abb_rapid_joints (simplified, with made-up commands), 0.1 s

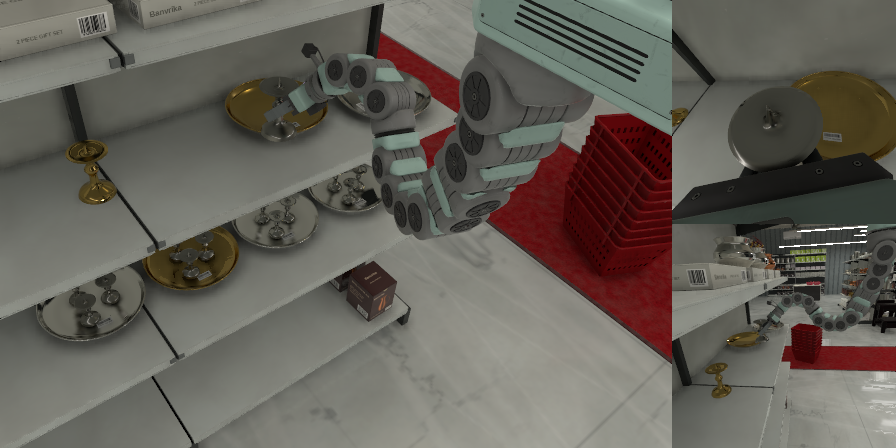R joints 19 8 0 29 28 -33 156, 747 -51 107, 68 25 -69, 34 -94 -1, 36. Torso joints 426. Base. Camera -244 626 882, 54 -49 -69, -62 -78 8
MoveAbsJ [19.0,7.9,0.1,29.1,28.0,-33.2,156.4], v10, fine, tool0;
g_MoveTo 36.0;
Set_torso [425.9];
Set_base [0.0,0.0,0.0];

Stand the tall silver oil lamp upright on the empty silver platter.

MoveAbsJ [22.4,8.5,1.2,28.4,28.6,-32.4,157.0], v400, fine, tool0;
g_MoveTo 0.0;
Set_torso [427.1];
Set_base [-0.2,0.2,0.0];
